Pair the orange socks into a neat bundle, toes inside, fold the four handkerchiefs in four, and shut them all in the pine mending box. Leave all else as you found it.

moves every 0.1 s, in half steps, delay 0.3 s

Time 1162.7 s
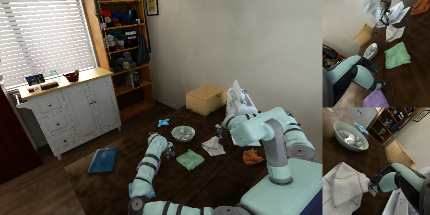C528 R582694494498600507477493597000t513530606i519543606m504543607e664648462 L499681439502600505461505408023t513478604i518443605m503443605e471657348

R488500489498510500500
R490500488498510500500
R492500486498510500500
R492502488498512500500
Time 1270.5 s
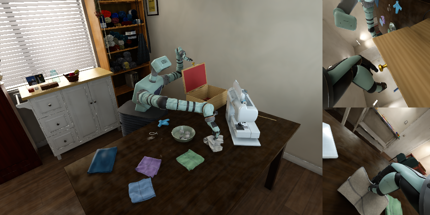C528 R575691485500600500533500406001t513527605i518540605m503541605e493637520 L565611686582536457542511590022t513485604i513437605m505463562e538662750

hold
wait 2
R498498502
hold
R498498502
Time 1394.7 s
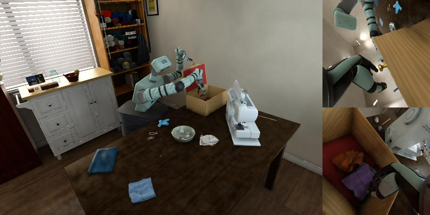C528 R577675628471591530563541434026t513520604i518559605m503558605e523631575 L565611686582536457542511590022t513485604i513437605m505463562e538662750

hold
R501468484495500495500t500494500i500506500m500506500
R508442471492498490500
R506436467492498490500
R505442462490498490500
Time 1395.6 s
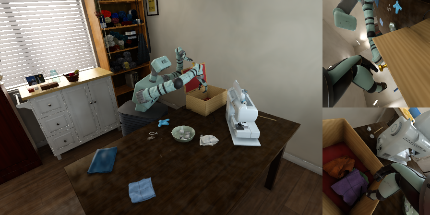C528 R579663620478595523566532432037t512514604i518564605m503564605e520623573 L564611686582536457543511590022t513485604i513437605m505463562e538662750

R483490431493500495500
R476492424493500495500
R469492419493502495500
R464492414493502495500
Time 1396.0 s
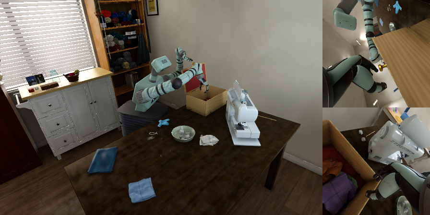C528 R579659608484597517567524430038t512514604i518565605m503565605e518621564 L565611686582536456543511590022t513485604i513437605m505463562e538662750

R459494408493502495500
R455496406493502495500
R453496407491502494500e453514428
R452496409491504494500e448514433
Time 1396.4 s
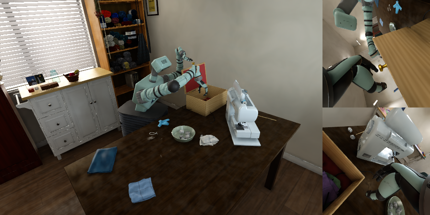C528 R573658590489599512568516429038t513514604i518565605m503565605e510620547 L565611686582536456543511590022t513485604i513437605m505463562e538662750

R452498411494508497500
R452498413496512497500
R449498415498516500500
R447500414498516500500
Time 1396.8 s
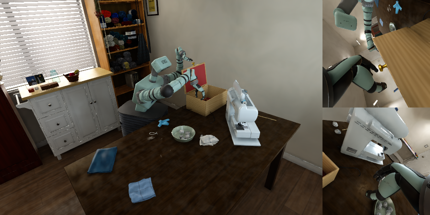C528 R564658569495600506567508426038t513514604i518565605m503565605e498621530 L565611686582536456543511590022t513485604i513437605m505463562e538662750

R446504412498518500500
R444504412500518500500
R442504411500518498500
R440506411498518498500
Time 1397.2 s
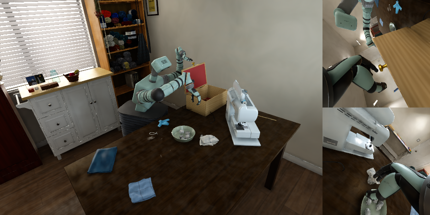C528 R553658550498600505559505420038t513514604i518565605m503565605e482622519 L565611686582536456543511590022t513485604i513437605m505463562e538662750

R438508411498518500500
R436510412498518500500
R436510412498520498500
R440508419498518498500
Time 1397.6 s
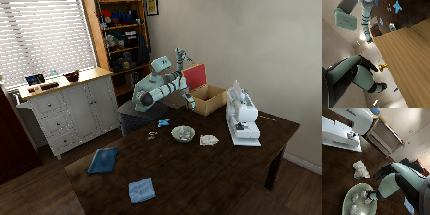C528 R540660531501600505548504412038t513514604i518565605m503565605e464625511 L565611686582536456543511590022t513485604i513437605m505463562e538662750

R463504450498510500500
R487500485
hold
R500496502
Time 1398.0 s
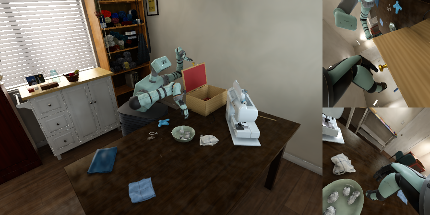C528 R526662512503600504535503406038t513514604i518565605m503565605e445628509 L564611686582536456543511590022t513485604i513437605m505463562e538662750

hold
hold
hold
R500496502
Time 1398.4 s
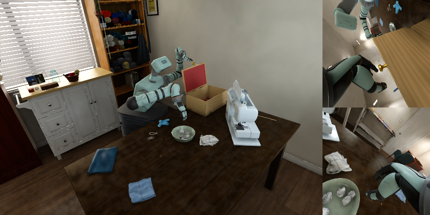C528 R525663510503600503534502406038t513514604i518565605m503565605e444628509 L565611686582537457542511590022t513485604i513437605m505463562e538662750

hold
hold
hold
R470504464500508498500
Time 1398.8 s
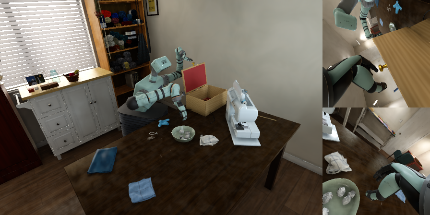C528 R525663510503600503534502406038t513514604i518565605m503565605e444628509 L564611686582536457542511590022t513485604i513437605m505463562e538662750

R443510426500516498500
R431512415498518498500
R433514416498518498500
R436514418498518498500
R438512421498520498500
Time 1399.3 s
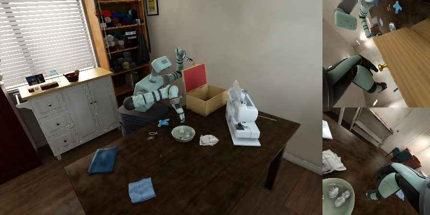C528 R519664502504600503528502404038t513514604i518565605m503565605e437629509 L565611686582537456543511590022t513485604i513437605m505463562e538662750

R440512421498522498500
R440514421497524495500
R441514423495530495500
R441514425494534497500
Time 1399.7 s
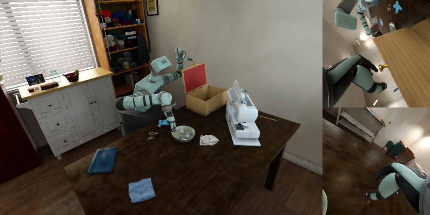C528 R505668483506600502514501401038t513514604i518565605m503565605e423630513 L564611686582536457543511590022t513485604i513437605m505463562e538662750

R443514426494534497500
R445516426495534495500
R447518427495534495500
R449518429494532497500e512508490
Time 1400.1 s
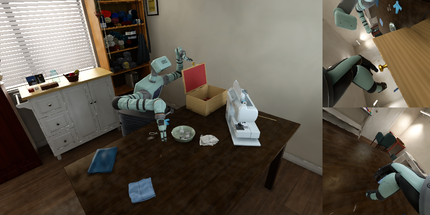C528 R491671466509600498492499400038t513514604i518565605m503565605e418629516 L564611686582536457543511590022t513485604i513437605m505463562e538662750

R448518431494532497500e514510489
R452518434494532497500
R453522438494530497500
R454522442494528497500
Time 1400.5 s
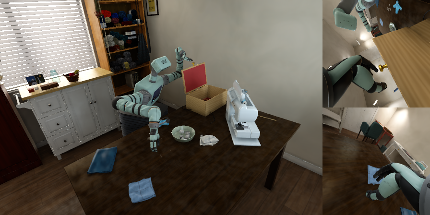C528 R479676449511599493467497406038t513514604i518565605m503565605e418630515 L564611686582536457543511590022t513485604i513437605m505463562e538662750

R454522444495530495500
R455524447495530495500
R459524451494528497500
R460524456496526497500
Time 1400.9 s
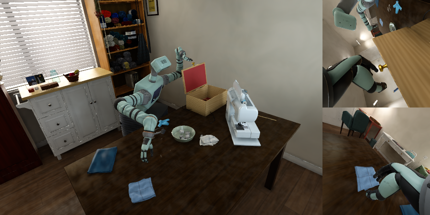C528 R468681435511599487447495416038t513514604i518565605m503565605e422631513 L564611685582536457543511590022t513485604i513437605m505463562e538662750

R461526460496524497500
R463526462494524497500
R464530465496524499500
R467534469498522500500
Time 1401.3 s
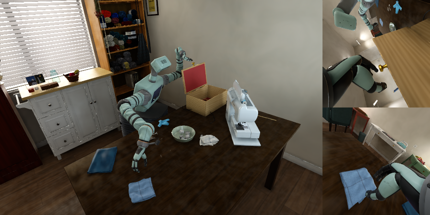C528 R458687423511598483430495429038t513514604i518565605m503565605e429633510 L564611685582536457543511590022t513485604i513437605m505463562e538662750

R470540474498522500500
R474540477498520500500
R484524487
hold
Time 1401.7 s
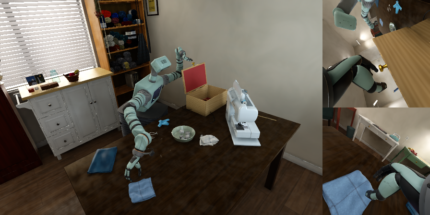C528 R449694415508597479418495443038t513514604i518565605m503565605e438639507 L564611685582536457543511590022t513485604i513437605m505463562e538662750

R501498504
hold
R500498502
R496506499500502500500
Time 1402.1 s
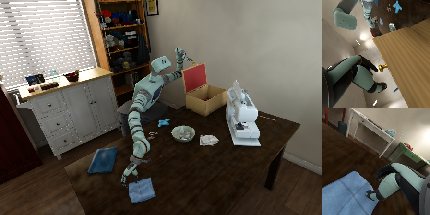C528 R445700411507597478413495450038t513514604i518565605m503565605e445645505 L564611685582537457543511590022t513485604i513437605m505463562e538662750

R494512499
R494518499498500500500
R494520501496500497500
R495522503
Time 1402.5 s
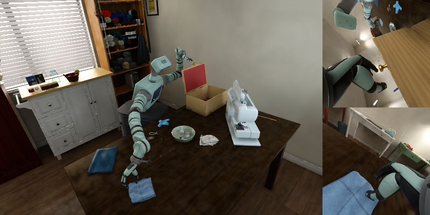C528 R445701411507597478413495451038t513514604i518565605m503565605e446646505 L564611685582536457542511590022t513485604i513437605m505463562e538662750

R498520502
R500518502
R499516504
R497508504
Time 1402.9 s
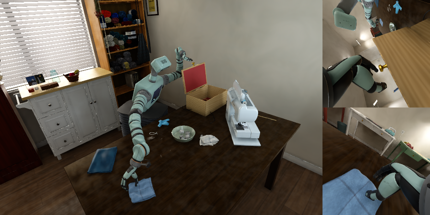C528 R444706410508597477413495451038t513514604i518565605m503565605e446649504 L564611685582536457543511590022t513485604i513437605m505463562e538662750

hold
hold
hold
R500496502
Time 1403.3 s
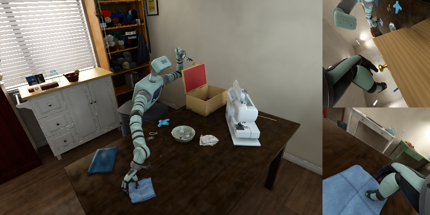C528 R444710410508597477413495451038t513514604i518565605m503565605e447652504 L564611685582537457543511590022t513485604i513437605m505463562e538662750

hold
hold
R500498502
R500500502
R500502502
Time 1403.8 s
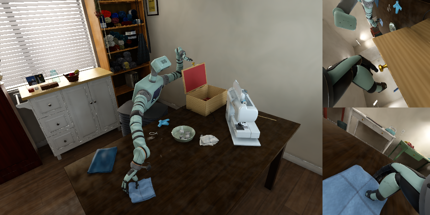C528 R444710410508597476413495451038t513514604i518565605m503565605e447652504 L564611685582537457542511590022t513485604i513437605m505463562e538662750

R500502502
R500504502
hold
Rt500500501
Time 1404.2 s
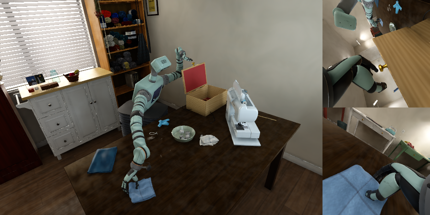C528 R444710410508597476413495451038t513514604i518565605m503565605e447653504 L564611686582536457542511590022t513485604i513437605m505463562e538662750

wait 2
Rt500505500i500495500m500495500
hold
Rt500505500m500495500
R498502500500500502500t499505500i500496500m500495500
Rt499505500i500496500m500495500
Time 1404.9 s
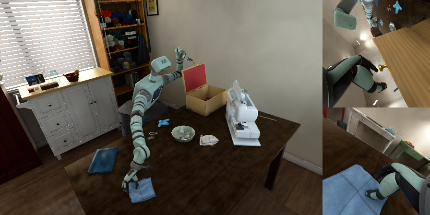C528 R445710410508597476413495451034t513516605i518562605m503562605e447653504 L565611686582536457542511590022t513485604i513437605m505463562e538662750

R498504500t499505500i500496500m500495500
Rt499506499i500496500m500495500
Rt499506499i500496500m500495500
Rt499506500i500495500m500495500
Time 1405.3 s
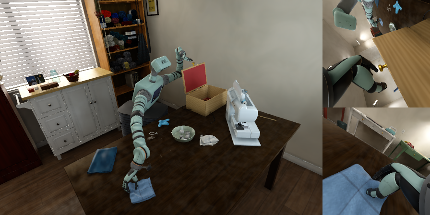C528 R445710410508597476413495451025t513519605i518557605m503556605e448653504 L565611686582536457542511590022t513485604i513437605m505463562e538662750

Ri500495500m500495500
Rt499505500i500495500m500495500
Rt499507500i500495500m500495500
Ri500495500m500494500
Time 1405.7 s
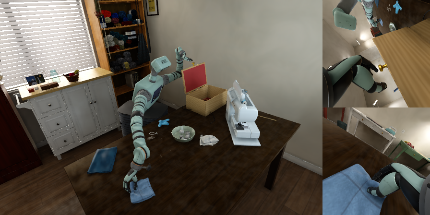C528 R444710410508597476413495451015t514523605i518553605m503551605e448653504 L565611686582536457542511590022t513485604i513437605m505463562e538662750

Rt499507500i500494500m500494500
Rt499508499i500494500m500494500
Rt499509499i500493499m500493499
Rt499507499i500492498
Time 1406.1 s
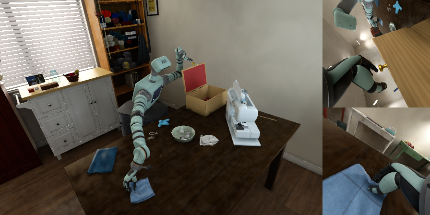C528 R444710410507597476413495451006t514528606i518548606m503545606e448653504 L564611686582536457543511590022t513485604i513437605m505463562e538662750

Rt500510497i499493498m500496498
Rt501520493i498488495m501493496
Rt502528489i497483493m501490495
R502504502t502529488i498482492
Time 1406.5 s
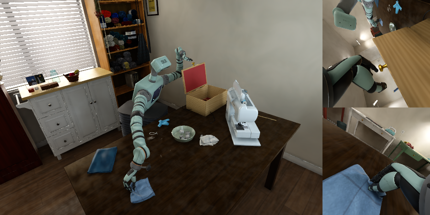C528 R444710410507597476413494451001t513529606i519544606m503542607e448653504 L564611686582536457543511590022t513485604i513437605m505463562e538662750

hold
R502506502
hold
Ri499483492
Rm503490495
hold
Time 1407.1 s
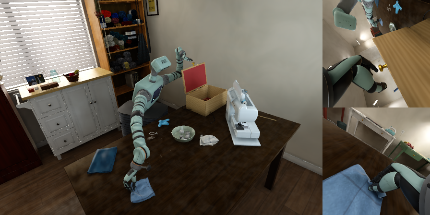C528 R444710410507597476413494451000t513530606i517542605m501541606e448653504 L564611686582536457542511590022t513485604i513437605m505463562e538662750

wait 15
R502482502
R503466505502498498500
R503456507502496498500t502527489i499485493m503491495
R506450511502494500500t501520494i499489496m502494497
R509446514502492500500t501518494i500491496
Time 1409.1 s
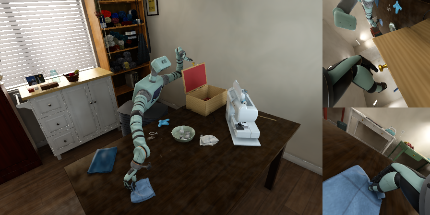C528 R445708410507597477413495451000t513530606i517543606m501541606e447652504 L565611685582537457542511590022t513485604i513437605m505463562e538662750

R511446516504490501500
R514448521506490501500t501520493i499488495m501493496
R518450524506490501500t501522492i498487495
R519452526504486501500t501524491i498486494m502492495
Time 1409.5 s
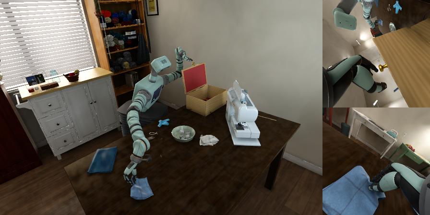C528 R447698412508597479416496446000t514530606i518543606m502541607e442644505 L564611686582536457542511590022t513485604i513437605m505463562e538662750

R521454527504482501500t501526489i498484493m502491495
R523456531506480501500t501528488i498483492m501490495
R524458535506480503500t502529488i500482492m499490495
R527460538506480503500
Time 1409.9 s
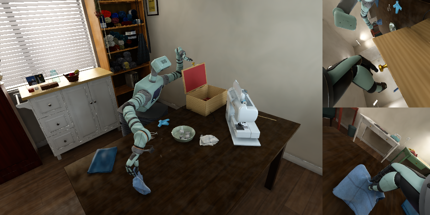C528 R451687417509598483421496438000t514530606i517543606m504541606e436636507 L564611685582536457542511590022t513485604i513437605m505463562e538662750

R531460541506478501500
R532462545506478501500
R532464547507478503500
R534468547507476503500
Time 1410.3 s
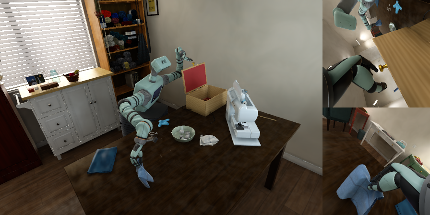C528 R457679425509599488432497427000t516530606i518542606m507541607e429632510 L564611685582536457542511590022t513485604i513437605m505463562e538662750

R540470546506476503500
R541472549506476501500
R541476549504478501500
R541478549502478502500
